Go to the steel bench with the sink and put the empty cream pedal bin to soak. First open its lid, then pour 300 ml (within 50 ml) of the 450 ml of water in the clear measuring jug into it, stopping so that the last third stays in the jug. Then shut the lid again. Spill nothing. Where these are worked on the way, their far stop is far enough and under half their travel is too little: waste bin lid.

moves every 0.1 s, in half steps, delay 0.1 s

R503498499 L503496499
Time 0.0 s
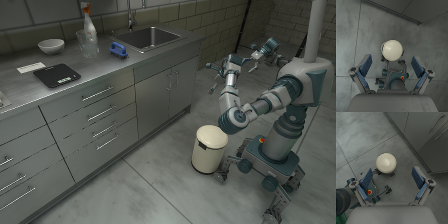C540 R636641538434573482471498596096e711647598 L572645484480590539551476582096e573626389

R503490499 L503490499
R503472499502500501500e502482494 L503472499502500501500e497496507
R504456500e511464490 L503456497e499482508
R506446496501500503500e514456489 L506446496501500503500e497478512
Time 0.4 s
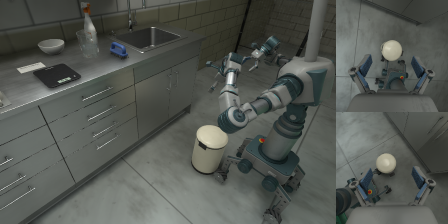C540 R635637538434573482471497596096e710645598 L572641484480589540551475582096e572625389

R505450498e511460490 L505448498e494482519
R501456503e511462490 L499456502e495482517
R501468503498500499500e516470489 L499468502498500499500e500478509
R502486501e516484489 Le503480503
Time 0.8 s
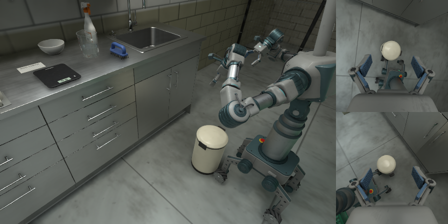C540 R636626537434573482471497596096e714634595 L572630483479589539552476582096e572618392

Re508500492 L504498502498500499500
hold
R499496502500500500500
hold
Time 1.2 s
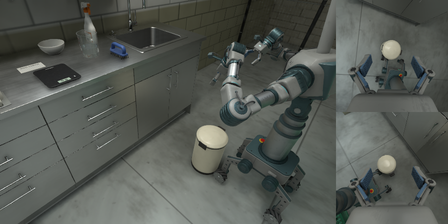C540 R636627538434573482471498596096e715634595 L572631484480590539551476582096e572617392

L503494497
B498503503
B494510511
B489519521
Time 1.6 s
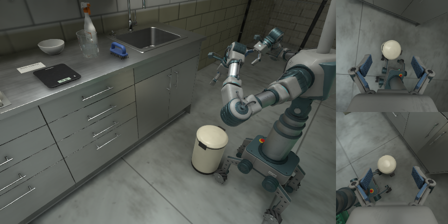C540 R635627536434573480470498595096e712633593 L572630481479590538550477583096e573617388

B484529530
B478537538
B474543545
B470547552
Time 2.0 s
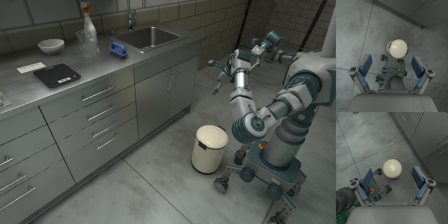C540 R624627514436573474461498592096e698633582 L567630454475590536542477588096e577616365

B467550557
B465553560
B465554560
B464555561
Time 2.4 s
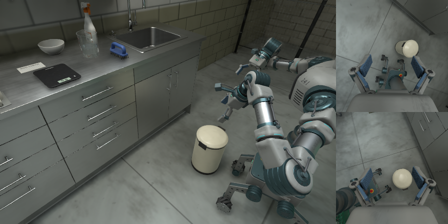C540 R610626473442573464445498584096e673633554 L565631403470590532526476593096e589616320

L504496502 B465554560
R505496498 B468550555
B471546551
B475539544
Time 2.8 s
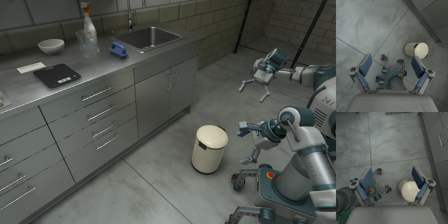C540 R604626425450573454430497571096e649634513 L573631347464590525507476597096e616617267

B480532536
B485525527
B490517519
B496508509
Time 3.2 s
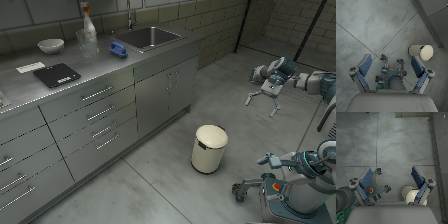C540 R605626405454573450424497565096e643634499 L580631325462590522499476597096e627618251

B502502501
B508501498
B514503497
B521505496
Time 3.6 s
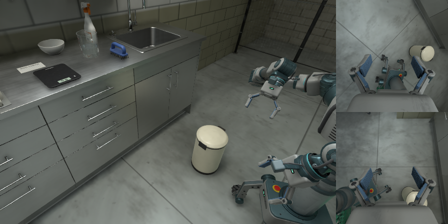C540 R603626405454573449424498565096e641634496 L579630325462590521499476597096e628618248

B527506494
B533507493
B538507493
B543508492
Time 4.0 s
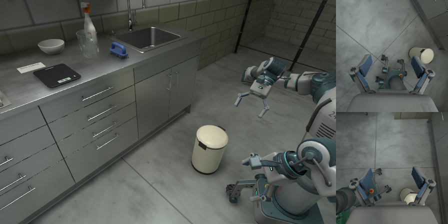C540 R590626406453573450425498566096e629634496 L565631327462590522500476597096e616617248

B548509491
B553510490
B558511489
B561512488
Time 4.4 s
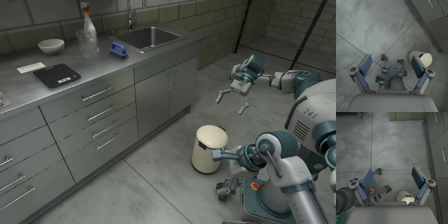C540 R569626410452573451427498568096e611633499 L541630332463590523503476597096e591617252

B564512488
B566513488
B569513487
B570513487
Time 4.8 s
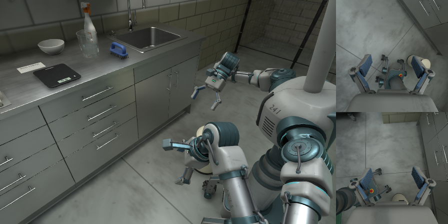C540 R541626416450573453430498571096e587633504 L510630339464590525507476597096e558617257

B570513487
B571514486
B570514486
B570514487
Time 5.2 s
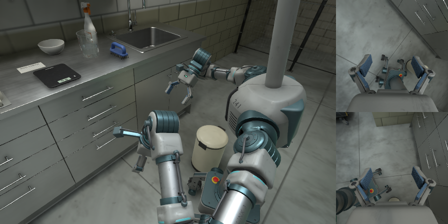C540 R511626425448573455433498574096e561633510 L477630349465590526511476596096e522617265

B568513488
B565513488
B563512488
B559511489
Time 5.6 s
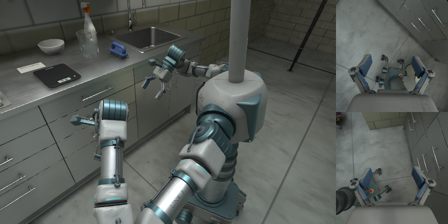C540 R479627435446573457436498577096e530633518 L442631360466590528515476596096e479617276

B556511489
B552510490
B547509491
B542508492
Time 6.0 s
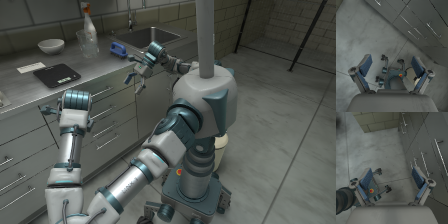C540 R458627443445573459438498579096e511633525 L418631369467590529518476595096e452617284

B536507493
B530506494
B525505495
B519504497
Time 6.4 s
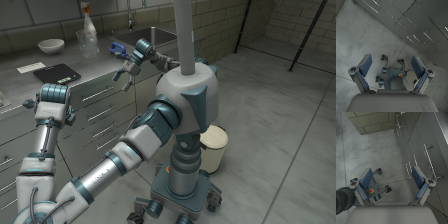C540 R445627448444573460440498580096e500633529 L404631375468590529520476595096e436617289

B512503498
B505501499
hold
hold
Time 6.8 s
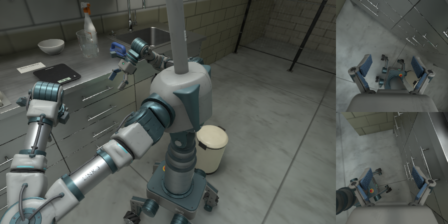C540 R442626449444573460440498580096e497633530 L401631376468590529520476595096e432617290

hold
hold
hold
hold
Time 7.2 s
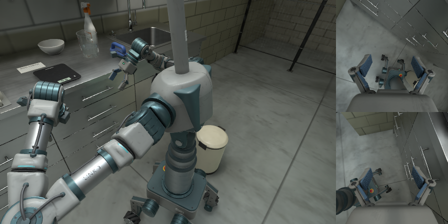C540 R442627449444573460440498580096e497634530 L401631376468590529520476595096e433617290

R498492514500500500497
R491486531501500498491
R482476551
R476470566501498498491
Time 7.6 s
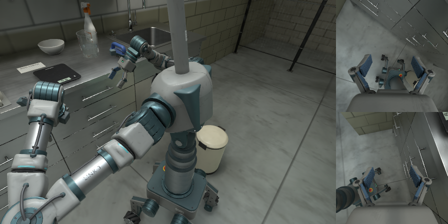C540 R439624455445574461440498580087e500632532 L401631376468590530520476595096e433617290

R470466579502498496500
R467462586502500496491
R466462588503500497500
R466462588504500495491
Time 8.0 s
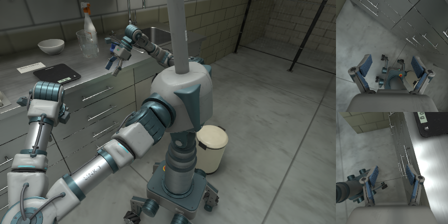C540 R432617471447576461439499579070e503628535 L401631376468590529520476595096e433617290

R467462586
R467462586503500497492
R466462588503498497500
R466462588503500497492
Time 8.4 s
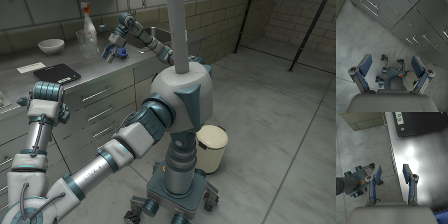C540 R424609490451578462438499578055e503622536 L401630376468590529520476595096e433617290

R466462588504500495500
R467462586504500495491
R465462585503500497500
R467462586505500498491e476438490
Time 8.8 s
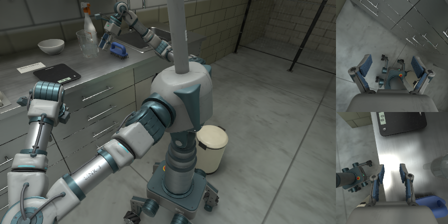C540 R415601509454580462437500577038e499613535 L401631376468590529520476595096e433617290

R467462586505502498500e476432485
R466462588505502498494
R468466578505500498500
R473470567506502496500
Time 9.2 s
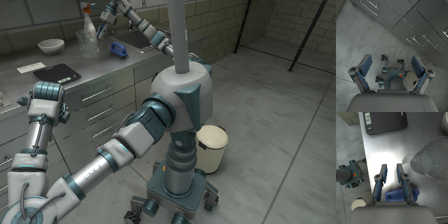C540 R406593530457582463436501577025e491595529 L401630377467590529520476595096e433617290

R481476548505502498497
R491484531
R498492514
R500496504
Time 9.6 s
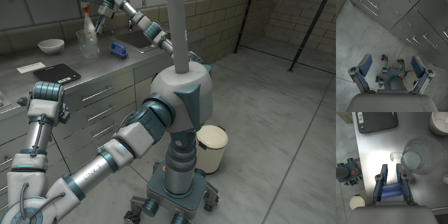C540 R403589538458583464436501577022e486585523 L401631376468590529520476595096e433617290

hold
hold
hold
hold
R505496498
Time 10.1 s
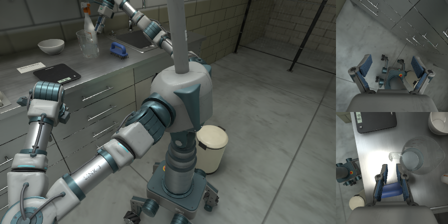C540 R402589538458584465436500577022e486584523 L401630376468590529520476595096e433617290

R508496497
hold
hold
hold
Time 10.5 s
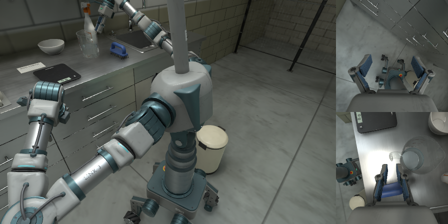C540 R403589538458584466436500577022e486585523 L401630376468590529520476595096e433617290

R501514494
R498532488500502500500
R494552484499506497500
R489564480498506499500
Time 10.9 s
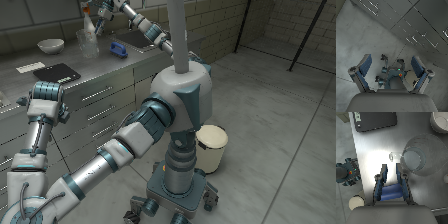C540 R402596536458584467438500579022e487592526 L401630376468590529520476595096e433617290

R485564478
R485556480500502500500
R484546482
R483540484
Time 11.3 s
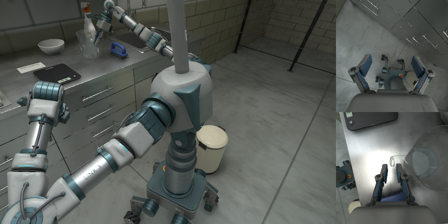C540 R398608532457584467440500580022e488600528 L401630376468590529520476595096e433617290

R484532487
R489524491
R496512494
hold
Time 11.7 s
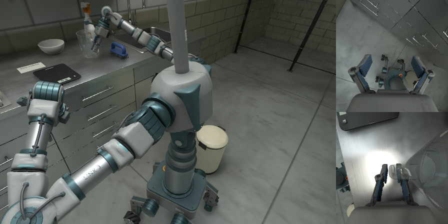C540 R394615529457584467440500580022e487605528 L401631376468590529520476595096e433617290

hold
R504496502500500500478
hold
hold
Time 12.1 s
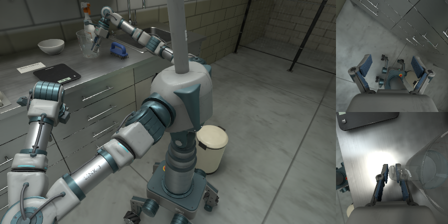C540 R394615529457584467440500580012e487605528 L401630376468590529520476595096e433617290

hold
hold
hold
R506484496
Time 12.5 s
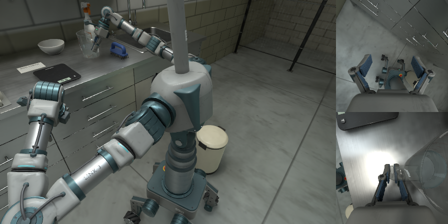C540 R394615529456584468440499580009e487605528 L401631376468590529520476595096e433617290

R509468495498500499500
R510446491501500503500
R513428486502500505500
R516414474506500507500
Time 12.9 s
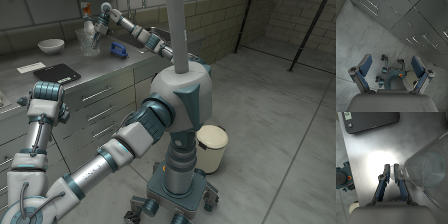C540 R395608528458584467440501580009e486602527 L401631377468590529520476595096e433617290

R519416460
R520430439
R522446424
R519458426
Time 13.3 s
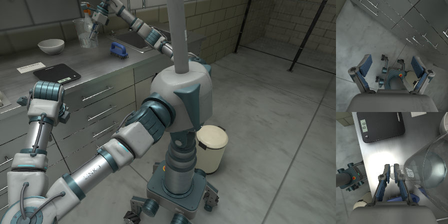C540 R399593517456584468440499580009e487595526 L401630377468590529520476595096e433616290

R518466434
R515476450
R512482468
R506488485
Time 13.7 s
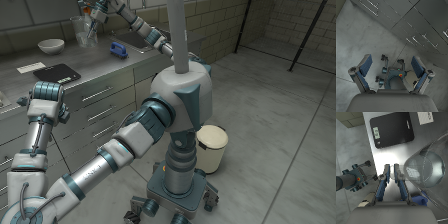C540 R403588505456584468440499580009e486595526 L401631376468590529520476595096e433616290

hold
R504494502503500503500
R504494502505500504500
hold
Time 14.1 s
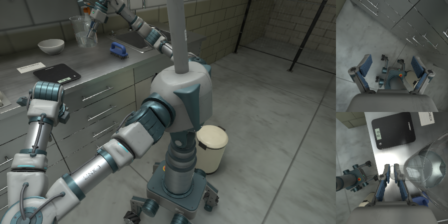C540 R403587503456584468440499580009e486595526 L401631376468590529520476595096e433616290

hold
R504494502503500503500 B497500501
B490500503
R507492499505500504500 B483500504
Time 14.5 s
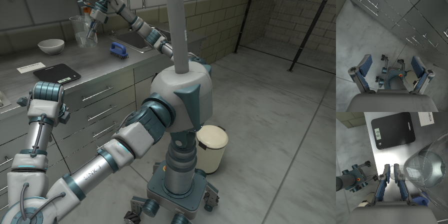C540 R403588503456584468440498580009e487595526 L401631376468590529520476595096e434616290

B477500506
B470501508
B463501509
B457500511
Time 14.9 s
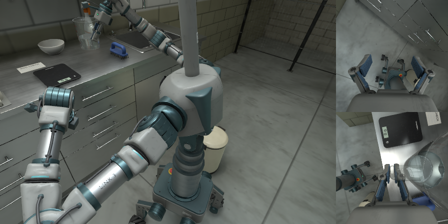C540 R411587495456584468438497578009e493595521 L413631368467590528518476595096e445616283

B452500513
B447500514
B442500515
B438500516
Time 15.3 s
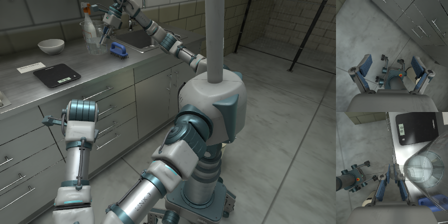C540 R430587478458584466434497575009e512595507 L437631352466590527513476596096e475616267

B435501516
B434501517
B432500518
B430500518
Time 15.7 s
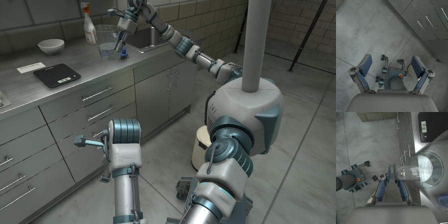C540 R450587462459584464431497572009e528595496 L463631336464590526509476597096e500616256

B428500518
B429500518
B430500519
B432500518
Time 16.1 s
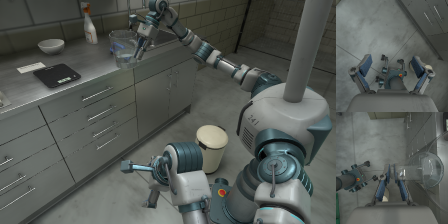C540 R478587442461584462426497568009e556595479 L499630317463590523503476597096e546617237

B434500517
B436500517
B440500516
B444500514
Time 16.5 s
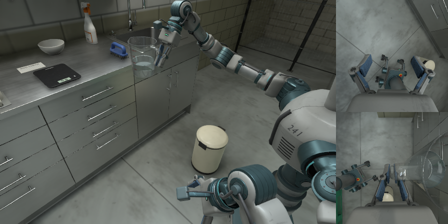C540 R499587429463584460423497564009e573595471 L525630305462590522498476597096e572617229

B448501513
B454501512
B460500511
B465500509
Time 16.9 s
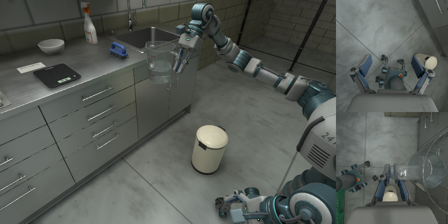C540 R519587417465584458421497561009e594595461 L551631294461590520494476597096e605617219

B471500507
B478500506
B486500504
B493500502
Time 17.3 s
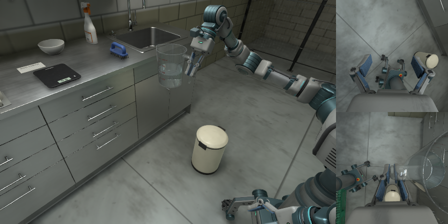C540 R528587412466584458420497560009e602595458 L562630290460590519492476597096e617617216

B497499500
B499494500
B498487500
R508492508 B495479500
